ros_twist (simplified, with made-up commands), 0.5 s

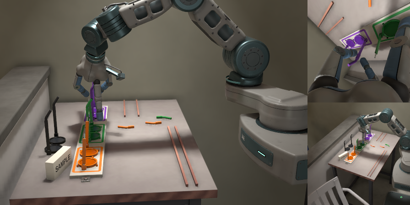R 562 -371 113, 5 -52 -85, 99 10 0, 18, tips 0 -19 157, 124 0 138, 0 18 157, -124 0 138. Base. Camera 657 936 494, -22 -93 -31, -97 23 0

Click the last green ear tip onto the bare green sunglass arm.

twist: {linear: {x: -0.074, y: 0.045, z: 0.066}, angular: {x: 0.43, y: 0.16, z: 0.78}}
gripper: {position: 0.018}
thumb: {thumb_x: 0.000, thumb_y: 0.000, thumb_z: 0.000}
index: {index_x: 0.000, index_y: 0.000, index_z: 0.000}
middle: {middle_x: 0.000, middle_y: 0.000, middle_z: 0.000}
ring: {ring_x: 0.000, ring_y: 0.000, ring_z: 0.000}
cmd_vel: {linear: {x: 0.000, y: 0.000}, angular: {z: 0.000}}
